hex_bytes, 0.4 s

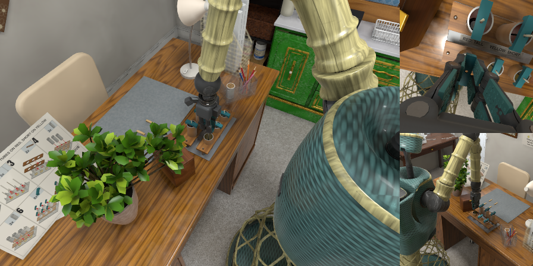R 10 788 619, 0 100 2, 52 -1 86, 15. Base. Camera 942, -2 80 59, 100 3 0

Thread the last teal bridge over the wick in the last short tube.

7E57F98C07F980A7EEFFF800800800
